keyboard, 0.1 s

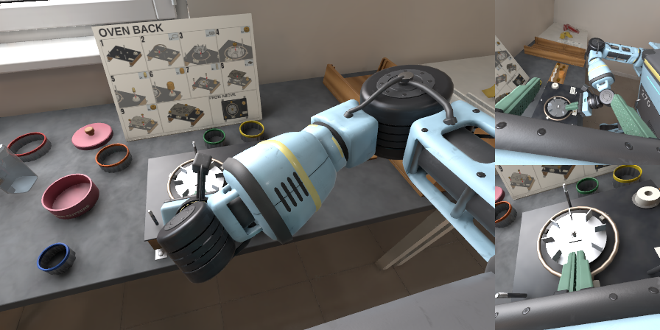R -96 407 274, -17 64 74, 97 0 23, 1. L -295 65 234, 92 33 24, 25 0 -97, 110. Base. Head -14 49. Camera 1285, 0 75 66, 100 0 0

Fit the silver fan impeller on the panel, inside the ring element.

R> x1
